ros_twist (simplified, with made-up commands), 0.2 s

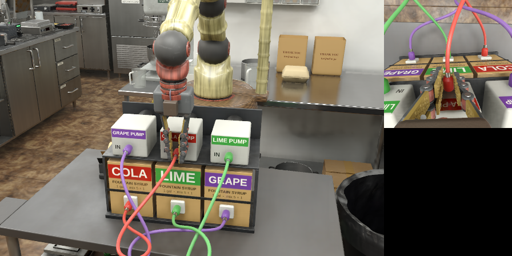R 705 68 234, -10 -1 -99, 11 -99 0, 20. Base. Camera 1619 381 697, -89 -26 -38, -29 96 0

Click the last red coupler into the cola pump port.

twist: {linear: {x: 0.003, y: -0.001, z: 0.031}, angular: {x: 0.00, y: 0.00, z: 0.00}}
gripper: {position: 0.034}
cmd_vel: {linear: {x: 0.002, y: 0.000}, angular: {z: 0.00}}
